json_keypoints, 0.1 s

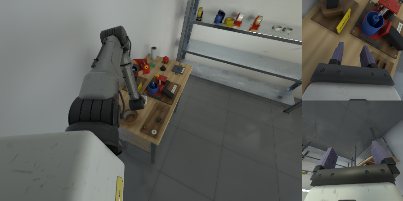R 596 -165 423, 7 10 -99, -98 -16 -8, 94. L 134 604 101, 12 78 -62, 99 -15 0, 46. Base. Head 86 54. Camera 165 73 786, 4 58 -81, 100 -7 0
{"right": {"points": [588.4, -176.3, 541.8, 652.4, -155.6, 427.3, 540.3, -174.0, 418.0]}, "left": {"points": [119.4, 510.6, 175.1, 166.6, 598.7, 100.9, 101.0, 608.7, 100.7]}, "base": [0.0, 0.0, 0.000], "head": [1.500, 0.949]}

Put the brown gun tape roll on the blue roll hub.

{"right": {"points": [588.4, -176.3, 541.9, 652.4, -155.7, 427.3, 540.3, -174.1, 418.0]}, "left": {"points": [70.1, 486.7, 180.6, 121.1, 568.5, 104.4, 69.6, 583.0, 104.2]}}
